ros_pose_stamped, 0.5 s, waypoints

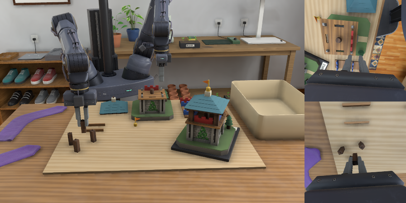R 656 -264 104, 9 -3 -100, 30 95 0, 15. L 452 139 163, 0 0 -100, -94 34 0, 21. Base. Camera 1653 -374 588, -86 33 -38, 37 93 -2
right_pose: {position: {x: 0.6563, y: -0.2636, z: 0.1042}, orientation: {x: 0.152, y: 0.987, z: -0.009, w: 0.046}}
right_gripper: {position: 0.0149}
left_pose: {position: {x: 0.4524, y: 0.1390, z: 0.1630}, orientation: {x: 0.575, y: -0.818, z: 0.000, w: 0.002}}
left_gripper: {position: 0.0212}
base: {forward: 0.0000, left: 0.0000, turn_left: 0.000}

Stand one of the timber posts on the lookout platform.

right_pose: {position: {x: 0.6155, y: -0.1177, z: 0.1463}, orientation: {x: 0.156, y: 0.987, z: -0.006, w: 0.042}}
right_gripper: {position: 0.0000}
left_pose: {position: {x: 0.4556, y: 0.2638, z: 0.0985}, orientation: {x: 0.569, y: -0.822, z: 0.001, w: -0.002}}
